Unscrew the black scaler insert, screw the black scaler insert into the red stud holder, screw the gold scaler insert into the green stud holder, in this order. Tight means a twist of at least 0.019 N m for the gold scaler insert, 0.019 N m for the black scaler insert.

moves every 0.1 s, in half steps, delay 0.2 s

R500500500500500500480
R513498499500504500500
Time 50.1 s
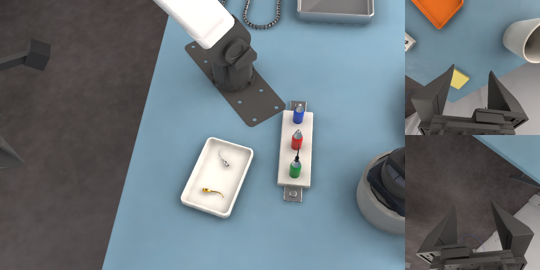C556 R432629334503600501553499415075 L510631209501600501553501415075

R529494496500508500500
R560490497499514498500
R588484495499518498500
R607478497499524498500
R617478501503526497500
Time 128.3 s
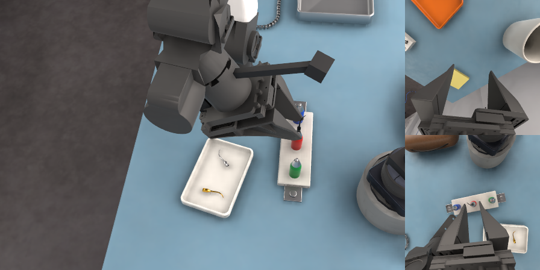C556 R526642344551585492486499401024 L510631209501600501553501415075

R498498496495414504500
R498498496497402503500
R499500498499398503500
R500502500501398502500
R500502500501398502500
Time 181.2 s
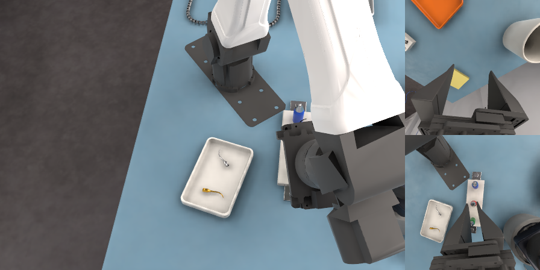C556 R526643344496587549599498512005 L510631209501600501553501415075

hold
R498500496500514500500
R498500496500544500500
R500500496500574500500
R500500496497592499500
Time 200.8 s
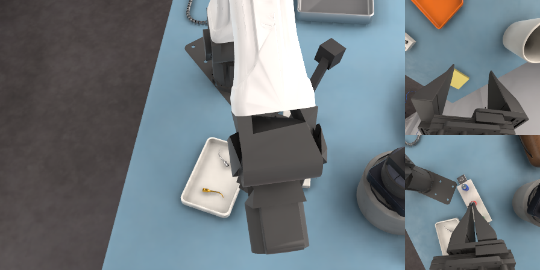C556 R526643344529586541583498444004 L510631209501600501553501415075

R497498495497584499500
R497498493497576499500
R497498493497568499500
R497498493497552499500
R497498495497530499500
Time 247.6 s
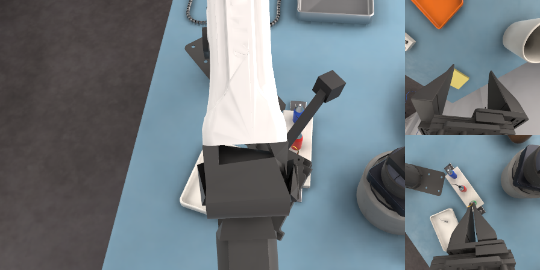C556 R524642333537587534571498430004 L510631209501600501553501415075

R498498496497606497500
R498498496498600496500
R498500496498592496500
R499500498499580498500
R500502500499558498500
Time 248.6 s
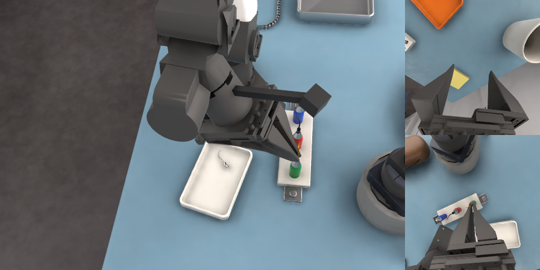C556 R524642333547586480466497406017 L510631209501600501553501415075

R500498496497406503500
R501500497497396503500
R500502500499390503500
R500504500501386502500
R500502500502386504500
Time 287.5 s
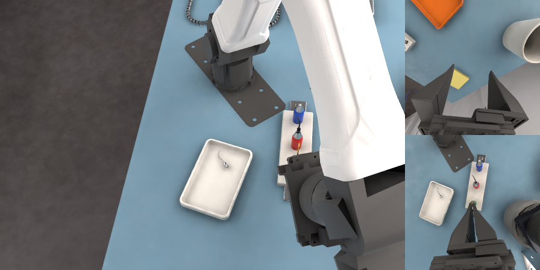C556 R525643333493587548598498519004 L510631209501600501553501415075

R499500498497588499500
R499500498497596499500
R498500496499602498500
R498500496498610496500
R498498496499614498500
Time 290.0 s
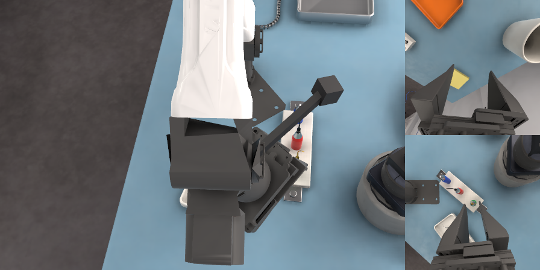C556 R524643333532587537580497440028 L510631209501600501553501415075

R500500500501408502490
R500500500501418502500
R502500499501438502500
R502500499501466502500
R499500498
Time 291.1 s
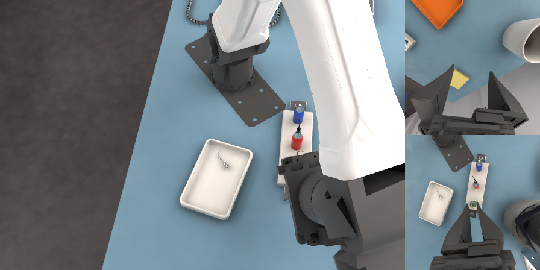C556 R525643333493587548598497519018 L510631209501600501553501415075

hold
hold
hold
hold
hold
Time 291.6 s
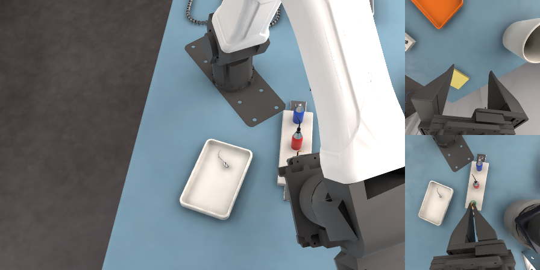C556 R525643333493587548598498520004 L510631209501600501553501415075

R497500499501512502500
R497500499498536501500
R500500500498560501500
R499500498499574498500
R499500498499580498500
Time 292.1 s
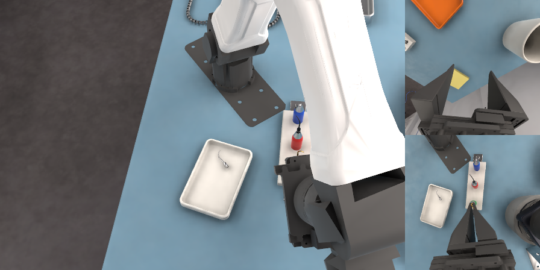C556 R525643333501587549600498500004 L510631209501600501553501415075

R499500498499584498500
R499498498497588499500
R499498498497590499500
R498498496499588498500
R498498496498584496500
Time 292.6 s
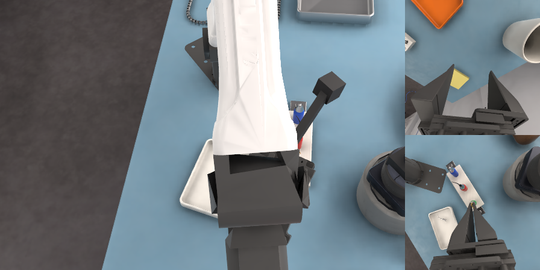C556 R524643333533587537578498437004 L510631209501600501553501415075

R498498496498578496500
R498498496497570499500
R498498496499552498500
R499498498499530498500
hold
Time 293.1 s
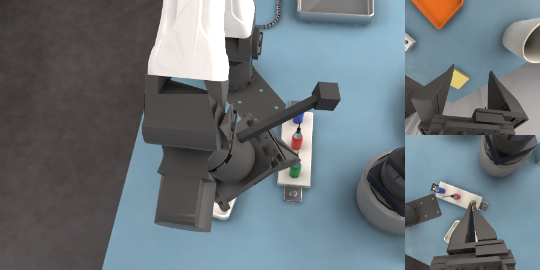C556 R524643333549586513530497405004 L510631209501600501553501415075

hold
R501500497497504499524
hold
hold
R499498498
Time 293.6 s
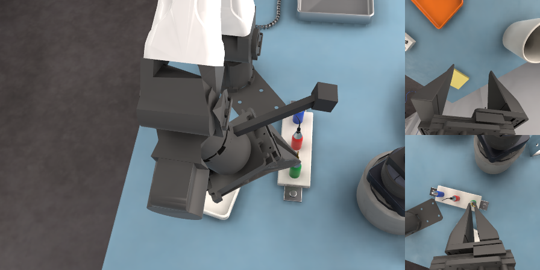C556 R524643333549587511528497404028 L510631209501600501553501415075

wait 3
R502498499
hold
hold
R499482498495500498508
R497464497490498498500
R497438497488498497500
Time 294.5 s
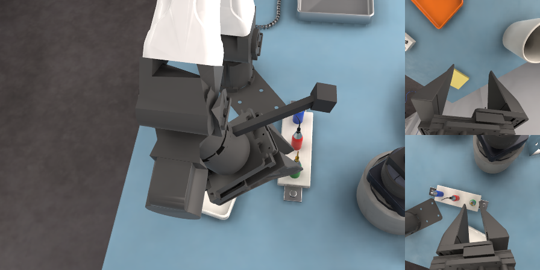C556 R524643332549587511527496404028 L510631209501600501553501415075

R497422497485500496539
R494416507484500494500
R492422521487500495500
R488438541
R484454551
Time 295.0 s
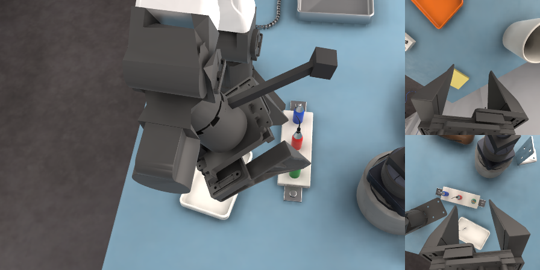C556 R522629334550586504528488405075 L510631209501600501553501415075

R486468546495500498500
R491480533
R496490520
hold
hold
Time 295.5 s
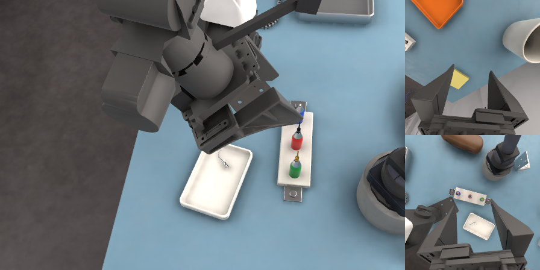C556 R520621343552586501528484405075 L510631209501600501553501415075

hold
hold
hold
hold
hold
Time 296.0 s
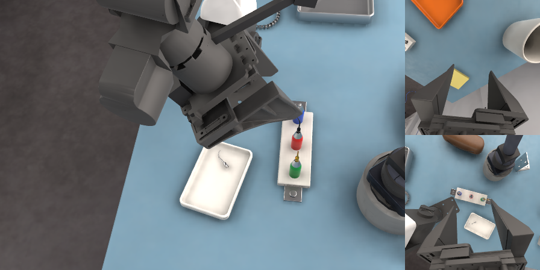C556 R520621343552586501528484405075 L510631209501600501553501415075

hold
hold
hold
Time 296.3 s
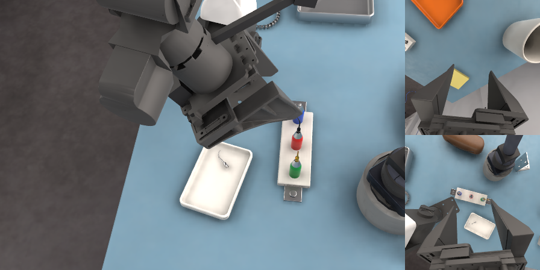C556 R520621343552586501528484405075 L510631209501600501553501415075

hold
hold
hold
hold
hold
hold
hold
hold
hold
hold
hold
hold
hold
hold
hold
hold
hold
hold
hold
hold
hold
hold
hold
hold
hold
hold
hold
hold
R498500505
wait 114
done
